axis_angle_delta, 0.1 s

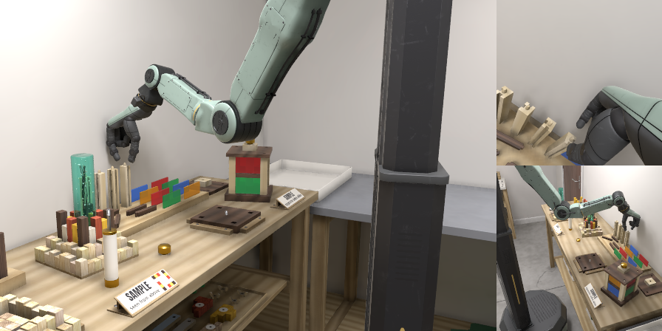R 650 -353 155, 0 0 -100, 97 -26 0, 18, tips 19 30 148, 20 82 150, 8 53 89, -13 48 80. Base. Camera -4 1083 467, 19 -96 -21, -98 -19 1

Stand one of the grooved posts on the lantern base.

position: -0.1 -0.1 -0.4; rotation: -0.13 -0.93 -0.35 0.3; gripper: 1.9; thumb: -0.1 -0.1 0.0; index: 0.0 0.0 0.0; middle: 0.0 0.1 0.0; ring: 0.0 0.0 0.0
base: 0.0 0.0 0.0
